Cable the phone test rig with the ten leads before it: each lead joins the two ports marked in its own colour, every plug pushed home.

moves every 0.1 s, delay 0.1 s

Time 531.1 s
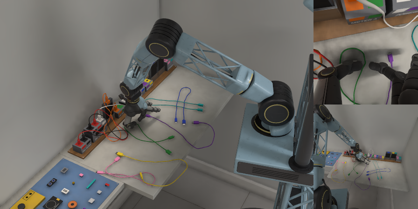C537 R472863683505597522570481569016t500480658i530624657m500519660r470625657e507701611

R508477496t500501500m500499500
R513479500
R520483505
R534487513
R547488519
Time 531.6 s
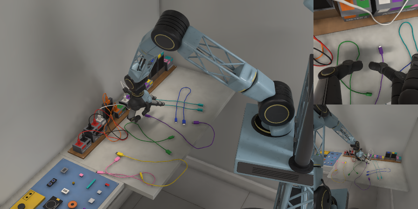C537 R481853685505597522570481569014t500481658i530624657m500518660r470625657e514691612

R555489524
R556491525499499500500
R555493526499497499500
R555495526498494498500
R553496525497492498500e530487538
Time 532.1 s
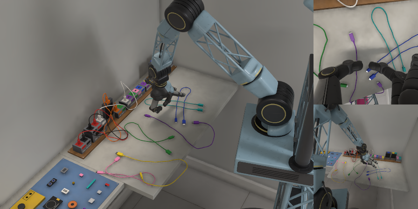C537 R510848698505598521566481573014t500481658i530624657m500518660r470625657e529680629

R551497525496491498500e529490536
R552498526495490497500e526494534
R553500526494488497500e523498532
R553502526494487497500e519502530
R551504525495487497500e520503531
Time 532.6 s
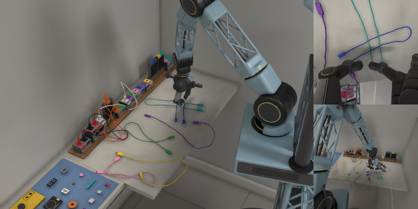C537 R537848711506599513549486586014t500481658i530624657m500518660r470625657e542677647

R548509523495488498500e524506536
R545516523496490498500e526510540
R534519518497494499500e520512535
R519518510
R507511503
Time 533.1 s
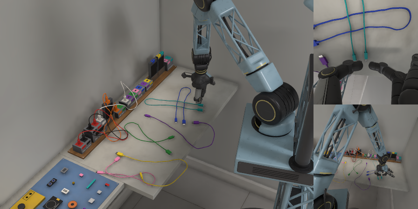C537 R557856721506600507536491593014t500481658i530624657m500518660r470625657e553682665

R501505499
R500500500501500500500
R500500500
hold
hold
hold
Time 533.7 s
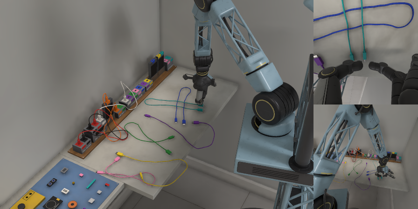C537 R557857721507599508536490593014t500481658i530624657m500518660r470625657e553683666

R496503501500501500500t500499500
R492506502
R489508503500502500500
R490508503500502500500
R490508503500502500500
R490508503500502500500
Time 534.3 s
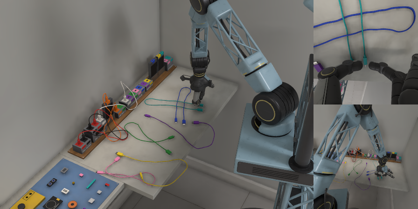C537 R553860722507599507539490592015t500480658i530624657m500518660r470625657e548687666

R492508502500502500500
R494508502
R497507501
R499506500
R500506500
